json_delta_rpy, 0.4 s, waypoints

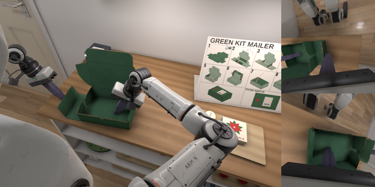R 452 -41 16, -5 43 -90, -11 89 43, 0. L 421 208 48, 4 -42 -91, -9 90 -42, 0. Base. Camera 57 -288 647, 63 21 -75, 31 -95 0

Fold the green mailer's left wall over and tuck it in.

{"right": {"position": {"x": -0.5, "y": -0.5, "z": -9.2}, "rotation": {"roll": -0.5, "pitch": 0.2, "yaw": -0.1}}, "left": {"position": {"x": 1.1, "y": -11.0, "z": -32.8}, "rotation": {"roll": 10.4, "pitch": 1.0, "yaw": 0.1}}, "base": {"forward": 0.1, "left": 0.1, "turn_left": 0.0}}
